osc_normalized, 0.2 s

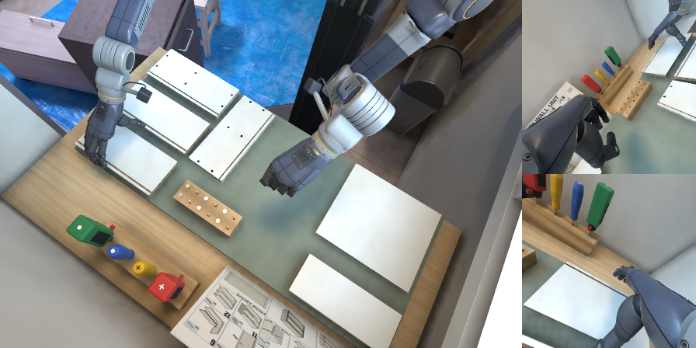R 628 -281 91, 1 15 -99, 100 -2 1, 96, tips 15 -26 115, 21 121 114, 4 122 115, -12 122 112, -29 118 91. L 517 128 227, 8 -3 -100, -90 42 -9, 9, tips 18 -29 106, 18 -64 108, 6 -43 74, -10 -40 66, -21 -39 60. Base. Camera 749 179 840, -33 -14 -93, -56 83 7

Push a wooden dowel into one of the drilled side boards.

[0.033, 0.000, -0.044, -0.101, -0.030, 0.034, -1.00, 0.000, 0.000, 0.000, 0.000, 0.000, 0.000, 0.000, 0.000, 0.000, 0.000, 0.000, 0.000, 0.000, 0.000, 0.000, 0.000, 0.000, 0.000, 0.000, 0.000, 0.000, 0.80, 0.000, 0.000, 0.000, 0.000, 0.000, 0.000, 0.000, 0.000, 0.000, 0.000, 0.000, 0.000, 0.000, 0.000, 0.000, 0.000, 0.000, 0.000]
